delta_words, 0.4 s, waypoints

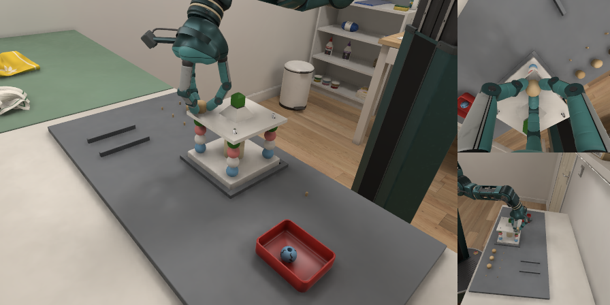R -43 276 583, 0 100 1, 50 -1 87, 20, tips 0 -19 152, 16 9 151, -16 9 151. Base. Camera 429, 3 56 83, 100 -5 0

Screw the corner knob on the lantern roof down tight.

R right 0 cw 6 open 4t500498500i502502500m498501500 B500500500
